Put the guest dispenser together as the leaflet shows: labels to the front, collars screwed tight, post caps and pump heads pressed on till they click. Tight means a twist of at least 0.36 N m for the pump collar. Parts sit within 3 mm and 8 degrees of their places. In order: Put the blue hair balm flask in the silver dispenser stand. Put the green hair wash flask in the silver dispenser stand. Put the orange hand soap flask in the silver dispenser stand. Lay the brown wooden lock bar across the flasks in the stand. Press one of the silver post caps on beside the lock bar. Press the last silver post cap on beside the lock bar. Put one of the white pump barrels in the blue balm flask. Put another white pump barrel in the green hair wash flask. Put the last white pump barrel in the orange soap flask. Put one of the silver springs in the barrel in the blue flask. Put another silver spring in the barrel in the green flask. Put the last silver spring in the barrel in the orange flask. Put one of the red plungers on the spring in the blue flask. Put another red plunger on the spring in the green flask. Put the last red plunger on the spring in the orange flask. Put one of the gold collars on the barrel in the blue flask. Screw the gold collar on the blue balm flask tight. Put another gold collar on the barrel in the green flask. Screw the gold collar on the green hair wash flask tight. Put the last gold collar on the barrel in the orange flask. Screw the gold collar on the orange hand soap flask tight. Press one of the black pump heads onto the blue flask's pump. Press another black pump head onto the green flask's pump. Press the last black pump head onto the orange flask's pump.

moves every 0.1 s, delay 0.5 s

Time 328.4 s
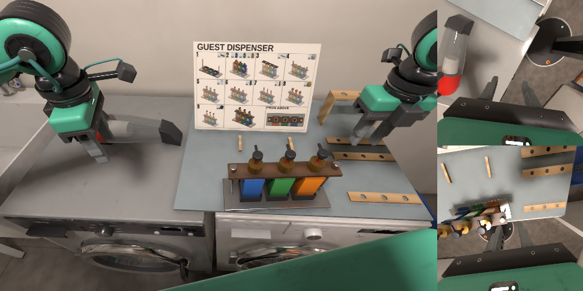C549 R582583326499600500600501502034e656553275 L442581318500600500522500403054e358539280

R504499500
R500499499
hold
hold
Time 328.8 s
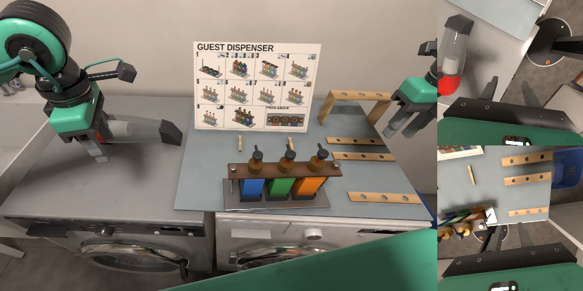C549 R601582330499600500600501502034e659558264 L442581318500600500522500403054e358539280

hold
hold
R499499499
hold
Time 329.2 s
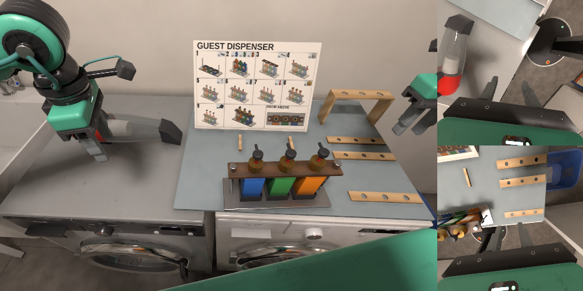C549 R604580331500600500600500502034e659558263 L442580318500600500522500403054e358538280

hold
hold
hold
hold
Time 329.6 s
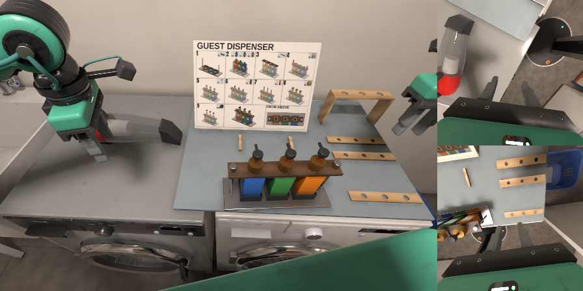C549 R605581331500600500600500502034e659558263 L442580318500600500522500403054e358538280

hold
hold
hold
hold
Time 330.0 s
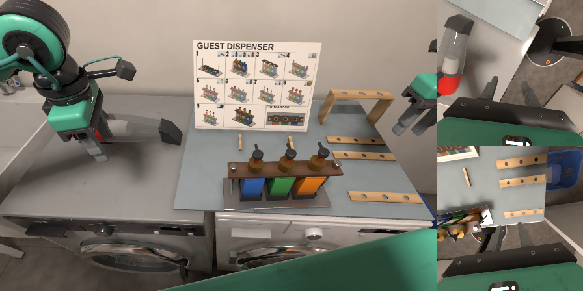C549 R604581331500600500600500502034e659558263 L442580318500600500522500403054e358538280

done
